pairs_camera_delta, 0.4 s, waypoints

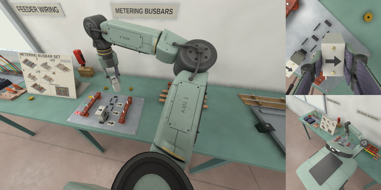R -163 -88 537, 3 68 73, 85 -40 34, 33. Base. Head 12 45. Camera 501, 0 -71 -71

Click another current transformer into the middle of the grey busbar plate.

position x=-50 y=+78 z=-7 rotation rx=+0.5 ry=+27.6 rz=+26.8 grip=-13 | base forward=-1 left=+0 turn_left=+0.0
